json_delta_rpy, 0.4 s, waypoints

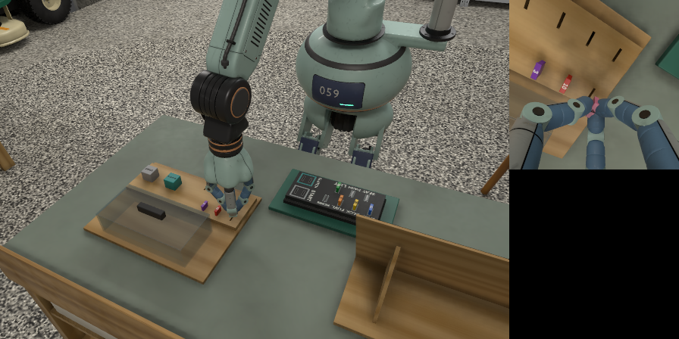R 553 -70 803, 1 0 -100, 2 100 0, 0, tips 0 -9 145, 5 5 144, -5 5 144. Base. Camera 1005 218 1354, -68 -35 -65, -43 90 -4

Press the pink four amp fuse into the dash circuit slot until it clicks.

{"arm": {"position": {"x": -28.4, "y": 40.5, "z": 25.3}, "grip": 0.26, "thumb": {"thumb_x": 0.0, "thumb_y": 27.4, "thumb_z": -19.3}, "index": {"index_x": -31.2, "index_y": -20.4, "index_z": -31.6}, "middle": {"middle_x": 31.1, "middle_y": -20.1, "middle_z": -32.2}}, "base": {"forward": -0.1, "left": 0.1, "turn_left": 0.0}}
